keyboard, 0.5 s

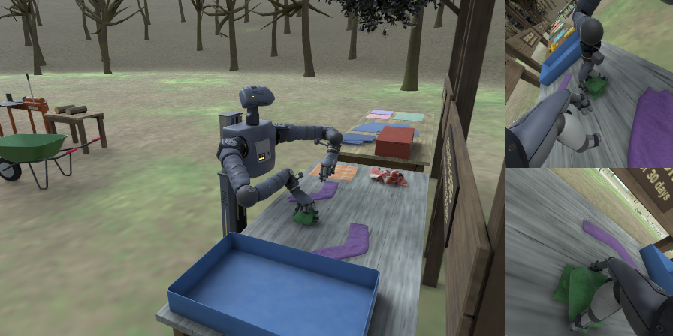R 252 794 1480, 1 100 -1, 77 -2 -63, 96, tips 15 -12 123, 24 106 124, 6 106 126, -10 40 66, -21 39 60. L 374 665 1651, -1 100 -1, 50 1 87, 44, tips 15 -17 124, 24 -76 125, 6 -76 125, -10 -40 66, -22 -39 60. Base. Camera 1616, -1 34 94, 100 2 0

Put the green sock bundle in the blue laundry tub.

R> f9 x1 thumb 0 8 1 index 0 -4 1 middle 0 -5 0
